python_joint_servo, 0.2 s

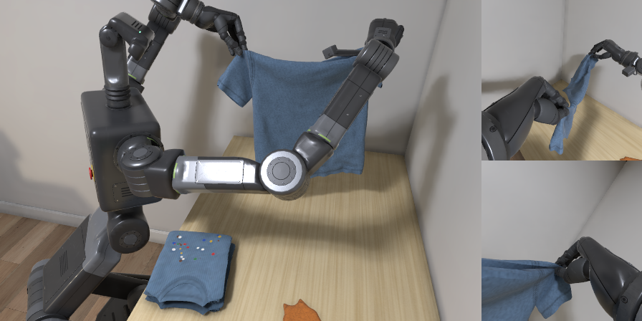R joints 103 43 -50 62 110 -47 -28, 664 -238 532, 61 55 -57, 42 38 82, 0, tips 16 39 125, 22 51 126, 6 49 126, -13 47 121, -28 49 109. L joints 143 13 -68 99 87 -96 125, 345 -95 530, 28 -58 -76, -94 -34 -9, 0, tips 15 -36 125, 21 -49 125, 4 -47 126, -13 -47 122, -28 -49 109. Torso joints 240. Base. Camera -55 -959 791, 35 77 -54, 91 -42 -1
right.servo_j([1.790, 0.743, -0.873, 1.090, 1.927, -0.820, -0.492])
right.gripper.move(0.000)
right.move_thumb(0.016, 0.039, 0.125)
right.move_index(0.022, 0.051, 0.126)
right.move_middle(0.006, 0.049, 0.126)
right.move_ring(-0.013, 0.047, 0.121)
right.move_little(-0.028, 0.049, 0.109)
left.servo_j([2.496, 0.220, -1.195, 1.736, 1.527, -1.670, 2.189])
left.gripper.move(0.000)
left.move_thumb(0.015, -0.036, 0.125)
left.move_index(0.021, -0.049, 0.125)
left.move_middle(0.004, -0.047, 0.126)
left.move_ring(-0.013, -0.047, 0.122)
left.move_little(-0.028, -0.049, 0.109)
torso.move(0.240)
base.move(0.000, 0.000, 0.000)

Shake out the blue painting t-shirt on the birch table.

right.servo_j([1.834, 0.709, -0.877, 1.039, 1.914, -0.843, -0.486])
right.move_thumb(0.021, 0.078, 0.103)
right.move_index(0.019, 0.029, 0.116)
right.move_middle(0.005, 0.037, 0.119)
right.move_little(-0.027, 0.049, 0.109)
left.servo_j([2.512, 0.223, -1.180, 1.687, 1.540, -1.683, 2.143])
left.move_thumb(0.020, -0.075, 0.105)
left.move_index(0.019, -0.028, 0.115)
left.move_middle(0.005, -0.036, 0.119)
